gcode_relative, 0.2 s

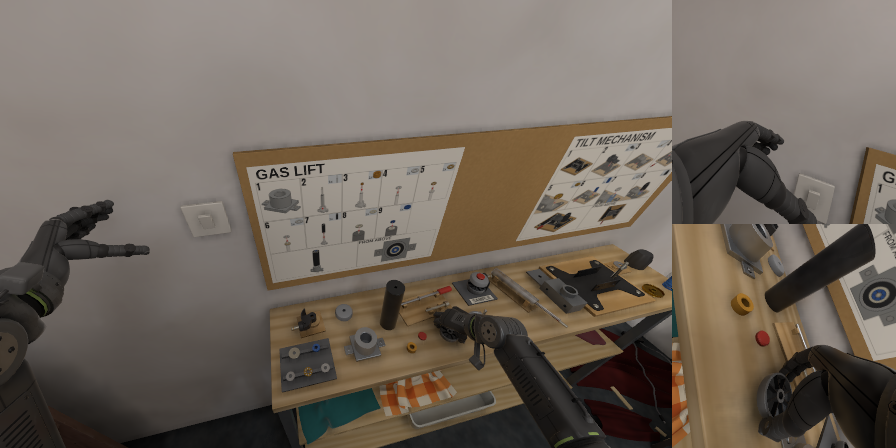R 458 -423 19, 15 -27 -95, 87 50 0, 54, tips 13 5 104, 20 70 105, 5 73 105, -8 34 55, -18 33 50. L 503 234 475, 71 -60 -36, -70 -59 -41, 81, tips 13 10 103, 18 -89 104, 3 -89 105, -11 -90 102, -24 -88 86. Base. Camera 137 -19 717, 77 -17 -61, -21 -98 0

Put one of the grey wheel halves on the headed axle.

T1 G91 G1 X0.0 Y0.0 Z0.0 A0.0 B0.0 C0.0 S46.6
T1 M100 (thumb) -0.5 0.0 0.0
T1 M100 (index) 0.5 -0.1 0.0
T1 M100 (middle) 0.0 -2.9 0.0
